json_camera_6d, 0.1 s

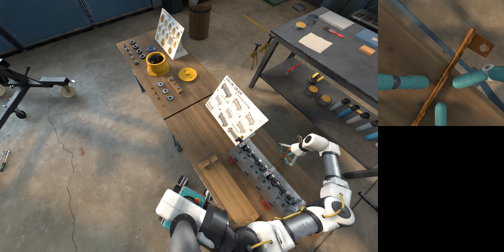R 686 220 1033, 0 46 89, 71 63 -32, 34, tips 0 -24 168, 20 12 167, -20 12 168. Base. Camera 1010, -1 -44 -90
{"arm": {"position": [0.686, 0.220, 1.033], "rotation": [0.707, -0.630, 0.323, 0.708, 0.629, -0.322], "gripper": 0.034, "thumb": [0.000, -0.024, 0.168], "index": [0.020, 0.012, 0.167], "middle": [-0.020, 0.012, 0.168]}, "base": [0.000, 0.000, 0.000]}

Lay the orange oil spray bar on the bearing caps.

{"arm": {"position": [0.684, 0.213, 1.013], "rotation": [0.707, -0.629, 0.323, 0.708, 0.629, -0.322], "gripper": 0.034, "thumb": [0.000, -0.024, 0.168], "index": [0.020, 0.012, 0.167], "middle": [-0.021, 0.012, 0.168]}, "base": [0.000, 0.000, 0.000]}
